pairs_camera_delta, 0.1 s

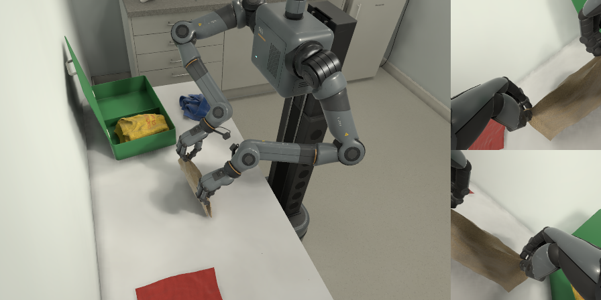R -144 27 1345, -20 74 64, -90 12 -42, 0, tips 18 42 121, 25 60 124, 6 58 124, -13 55 121. L -66 162 1217, -21 74 64, 90 -11 42, 0, tips 18 -42 121, 25 -58 124, 6 -57 124, -13 -53 121. Base. Camera 1106, 5 -71 -70

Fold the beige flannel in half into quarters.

R: position x=-17 y=-1 z=-12 rotation rx=-0.7 ry=-1.7 rz=+1.7 grip=-1 thumb thumb_x=+1 thumb_y=+10 thumb_z=-4 index index_x=-1 index_y=-8 index_z=-3 middle middle_x=+0 middle_y=-3 middle_z=-1 ring ring_x=+0 ring_y=+1 ring_z=+0 | L: position x=-17 y=-1 z=-12 rotation rx=-0.7 ry=-1.7 rz=+1.7 thumb thumb_x=+1 thumb_y=-10 thumb_z=-4 index index_x=-1 index_y=+10 index_z=-3 middle middle_x=+0 middle_y=+3 middle_z=-1 ring ring_x=+0 ring_y=+0 ring_z=+0 | base forward=+0 left=+0 turn_left=+0.0
